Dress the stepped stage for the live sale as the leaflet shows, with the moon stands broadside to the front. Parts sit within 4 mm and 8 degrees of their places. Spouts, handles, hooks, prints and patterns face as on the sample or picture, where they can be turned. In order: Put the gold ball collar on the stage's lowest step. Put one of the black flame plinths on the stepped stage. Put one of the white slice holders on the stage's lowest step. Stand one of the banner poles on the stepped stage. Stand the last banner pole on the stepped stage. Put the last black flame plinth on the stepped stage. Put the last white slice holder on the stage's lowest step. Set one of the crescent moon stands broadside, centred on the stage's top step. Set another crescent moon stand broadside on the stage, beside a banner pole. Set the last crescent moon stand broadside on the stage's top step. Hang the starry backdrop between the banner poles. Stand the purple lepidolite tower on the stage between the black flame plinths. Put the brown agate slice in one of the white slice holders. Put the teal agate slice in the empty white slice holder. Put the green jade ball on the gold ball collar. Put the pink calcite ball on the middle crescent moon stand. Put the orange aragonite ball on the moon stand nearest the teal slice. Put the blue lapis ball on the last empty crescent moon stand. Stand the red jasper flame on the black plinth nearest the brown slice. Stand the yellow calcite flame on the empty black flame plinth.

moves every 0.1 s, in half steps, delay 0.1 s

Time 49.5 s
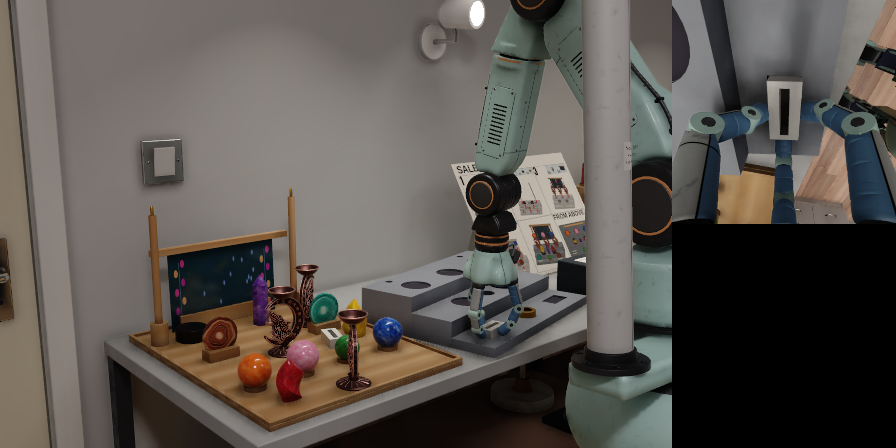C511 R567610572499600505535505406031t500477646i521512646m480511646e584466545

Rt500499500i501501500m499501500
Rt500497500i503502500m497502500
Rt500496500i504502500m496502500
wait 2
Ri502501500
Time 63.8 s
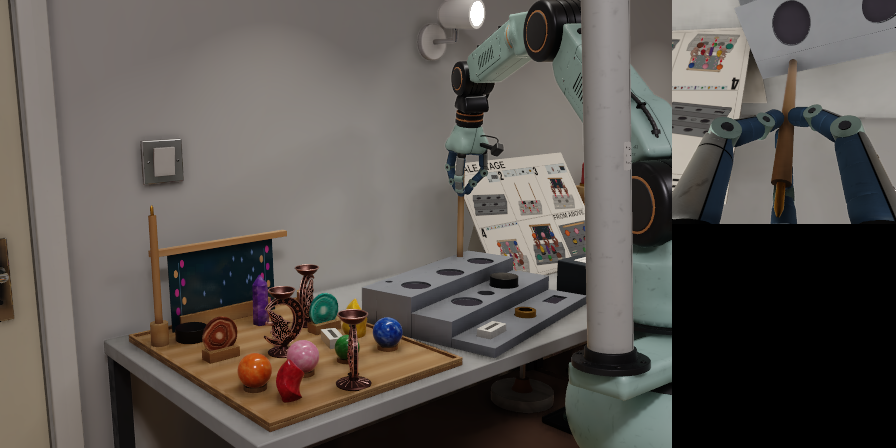C511 R572559664497598521400499491009t500491646i512506645m487507645e595480569

R500510500
R500508500
hold
R500500500
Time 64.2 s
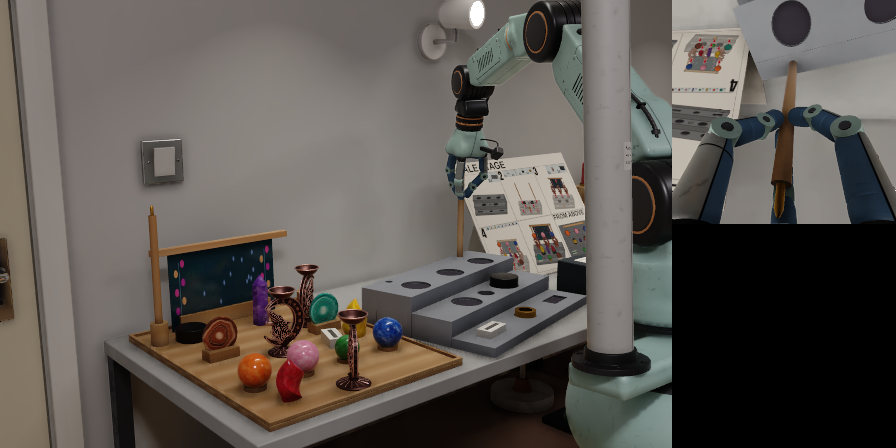C511 R572561664497598521400499490009t500491646i512506645m487507645e595480569

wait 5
Rt500509495i486493492m513493493
Rt500504498i494497497m506497497
Rt500499500i501500500m499500500
Rt500497500i502501500m498501500
Rt500496500i504502500m496502500
Rt500486500i509505500m491506500
Ri509506501m491506501
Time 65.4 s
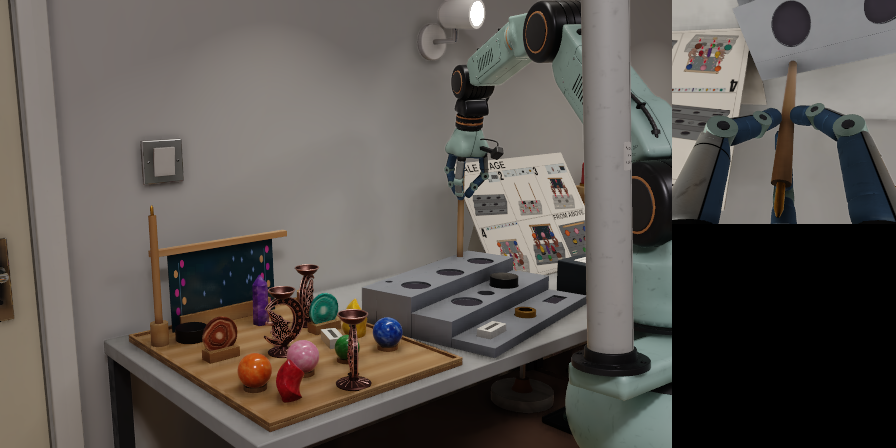C511 R572561664497598521400499491019t500486646i516509646m483509645e595481569

Rt500491501i505503501m496503501
Rm500500501
R500490500
R500476500
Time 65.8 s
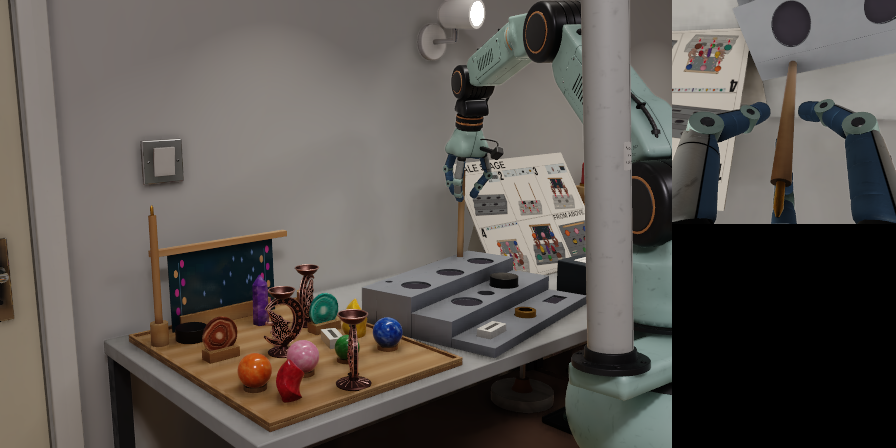C511 R572561664497598521400499491033t500476647i521512646m478512646e595481569

R500454500
R500430500t500499500
R500426500
R500434500t500498500i502501500m498501500
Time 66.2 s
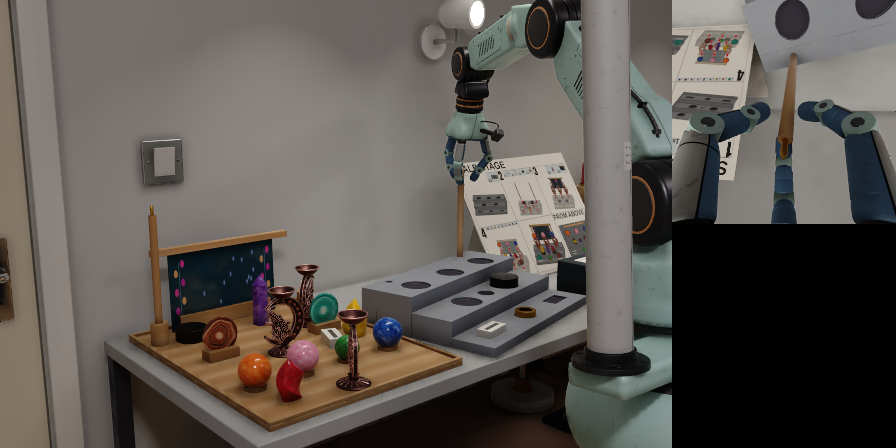C511 R572547664497598521400499491032t500476647i521512646m479512647e596478567

R487454491t500496500i503502500m497502500
R468470478i503502500m497502500
R443482462500496502500
R422484449500492504500
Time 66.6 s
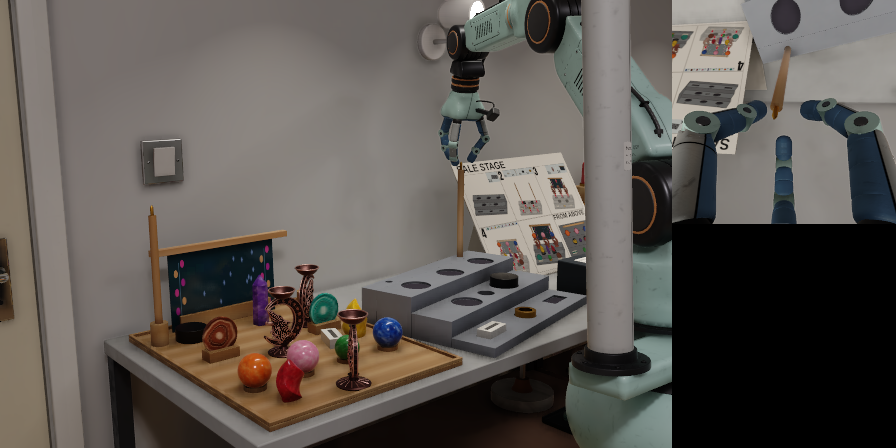C511 R565539659496598521401498489039t500472647i524513647m476514647e594475563

R412486446500490504500
R406492450498490504500
R402498453498490504500
R401504457498490504500
